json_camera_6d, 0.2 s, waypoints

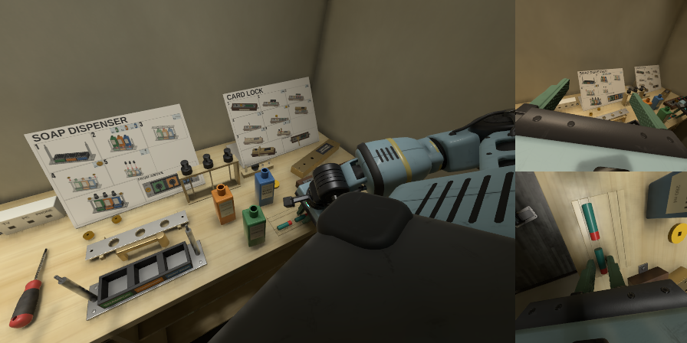R 146 142 639, -11 56 82, -43 -77 46, 22. L -459 104 91, -4 -62 78, 99 8 11, 110. Base. Head -43 42. Camera 560, 0 -74 -67
{"right": {"position": [0.146, 0.142, 0.639], "rotation": [-0.894, 0.304, -0.331, -0.434, -0.772, 0.465], "gripper": 0.022}, "left": {"position": [-0.459, 0.104, 0.091], "rotation": [0.135, -0.781, -0.610, 0.990, 0.083, 0.113], "gripper": 0.110}, "base": [0.000, 0.000, 0.000], "head": [-0.743, 0.737]}

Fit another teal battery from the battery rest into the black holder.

{"right": {"position": [0.145, 0.144, 0.642], "rotation": [-0.893, 0.303, -0.331, -0.434, -0.772, 0.464], "gripper": 0.022}, "left": {"position": [-0.459, 0.104, 0.091], "rotation": [0.135, -0.781, -0.610, 0.990, 0.083, 0.113], "gripper": 0.110}, "base": [0.000, 0.000, 0.000], "head": [-0.741, 0.738]}
